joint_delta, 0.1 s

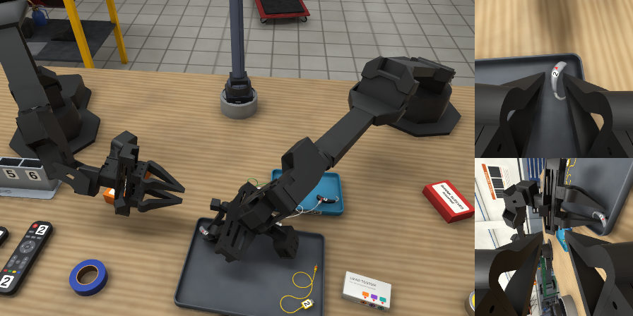R joints 24 15 127 109 58 122, 384 -144 114, 16 95 -25, 3 -26 -97, 26. L joints 48 64 31 37 70 106, 409 -90 15, -24 -58 -78, -92 39 0, 22. Camera 826 -71 633, -71 6 -71, 9 100 -1

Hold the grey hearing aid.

L500500500500500500495
